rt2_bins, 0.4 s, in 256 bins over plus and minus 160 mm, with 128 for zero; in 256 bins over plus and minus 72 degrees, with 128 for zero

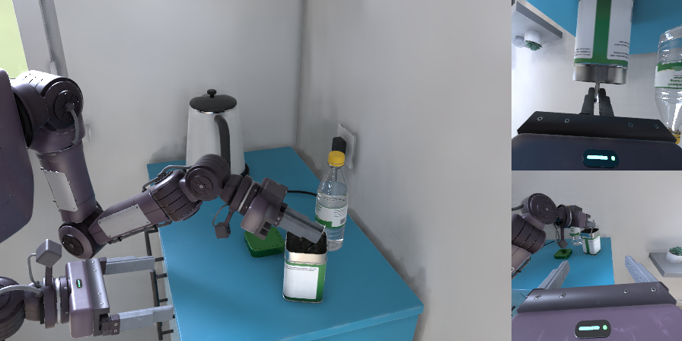R 415 88 131, 61 78 -17, 79 -62 0, 106. L 574 324 136, 89 21 -39, -23 97 0, 8. Camera 792 -300 614, -41 77 -48, 88 48 1

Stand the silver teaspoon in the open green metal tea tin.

0 128 128 128 128 128 128 10 127 128 116 128 129 128 255
